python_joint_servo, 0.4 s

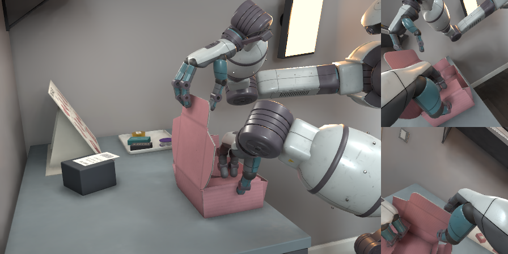R joints 121 14 -59 98 42 -100 58, 810 114 1107, 21 2 -98, 97 12 21, 45, tips 21 25 154, 30 91 155, 6 91 155. L joints 87 49 -29 91 111 -82 -52, 760 245 937, 6 -37 -93, -11 92 -37, 40, tips 22 -29 152, 29 -89 154, 6 -91 154. Torso joints 290. Base. Camera 1027 1144 1283, -18 -96 -22, -98 19 -5
right.servo_j([2.116, 0.250, -1.029, 1.714, 0.725, -1.739, 1.010])
right.gripper.move(0.045)
right.move_thumb(0.021, 0.025, 0.154)
right.move_index(0.030, 0.091, 0.155)
right.move_middle(0.006, 0.091, 0.155)
left.servo_j([1.513, 0.847, -0.510, 1.595, 1.943, -1.427, -0.909])
left.gripper.move(0.040)
left.move_thumb(0.022, -0.029, 0.152)
left.move_index(0.029, -0.089, 0.154)
left.move_middle(0.006, -0.091, 0.154)
torso.move(0.290)
base.move(0.000, 0.000, 0.000)

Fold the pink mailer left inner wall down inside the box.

right.servo_j([2.115, 0.250, -1.029, 1.713, 0.726, -1.739, 1.009])
right.gripper.move(0.044)
right.move_index(0.030, 0.089, 0.155)
right.move_middle(0.005, 0.090, 0.154)
left.servo_j([1.519, 0.845, -0.517, 1.592, 1.936, -1.432, -0.905])
left.gripper.move(0.025)
left.move_index(0.029, -0.084, 0.154)
left.move_middle(0.006, -0.085, 0.154)
